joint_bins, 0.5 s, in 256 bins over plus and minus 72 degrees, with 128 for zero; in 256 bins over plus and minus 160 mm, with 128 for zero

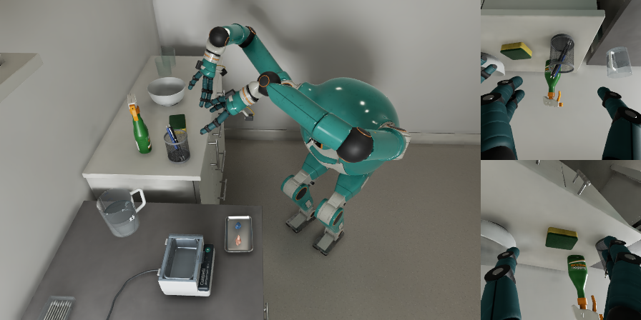R joints 94 131 -24 116 -68 87 134, 455 -422 928, 44 -12 -89, 26 96 0, 126, tips 0 -75 146, 12 74 147, -12 74 147. L joints 155 37 -73 89 -102 61 139, 566 -206 981, 54 -61 -58, 75 67 0, 116, tips 0 67 145, 12 -66 147, -12 -66 147. Torso joints 183. Camera 1052 478 1570, -49 -54 -68, -73 68 0

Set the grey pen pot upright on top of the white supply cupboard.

128 128 128 128 128 128 128 255 128 128 128 128 128 128 128 128 128 129 130 129 129 129 129 128 234 128 128 128 128 128 128 128 128 128 128
